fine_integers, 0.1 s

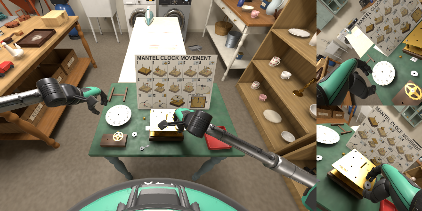R 370 -89 969, 0 2 -100, 100 8 0, 30, tips 15 24 124, 24 69 126, 7 69 125, -10 40 66, -22 39 59. L 426 252 1032, 1 1 -100, -97 25 0, 36, tips 15 -21 124, 23 -72 125, 6 -72 125, -10 -40 66, -22 -40 60. Base. Head 0 52. Camera 77 0 1488, 62 0 -78, 0 -100 0
37000,-8908,96890,-21171,-23041,-180,3048,1529,2395,12446,2361,6948,12573,671,6939,12544,-992,4033,6582,-2167,3950,5934,42624,25205,103182,-19183,24760,48,3576,1510,-2128,12396,2350,-7198,12544,628,-7211,12527,-974,-4045,6592,-2170,-3950,5955,0,0,0,15,8993

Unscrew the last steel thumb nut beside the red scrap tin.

37019,-8819,96862,-26638,-16595,-126,2461,1529,2895,12446,2361,6348,12573,671,6439,12544,-996,4029,6593,-2177,3963,5880,42638,25257,103174,-19185,24762,47,3559,1522,-2127,12398,2344,-7227,12489,624,-7188,12518,-975,-4047,6605,-2156,-3950,5959,-2,-5,-4,4,8982
